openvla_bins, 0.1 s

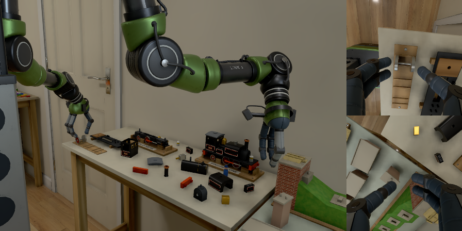R 257 111 738, -4 97 25, 1 -25 97, 25, tips 0 -22 145, 12 20 147, -12 20 147. L -410 74 1234, -4 97 25, 65 -16 74, 43, tips 0 31 145, 12 -29 146, -12 -30 146. Base. Camera 452, 4 -97 -25

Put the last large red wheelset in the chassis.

128 128 128 128 128 128 51 128 128 128 128 128 128 128 128 128 128 131 129 128 128 128 74 128 126 128 128 130 128 128 130 128 128 128 128
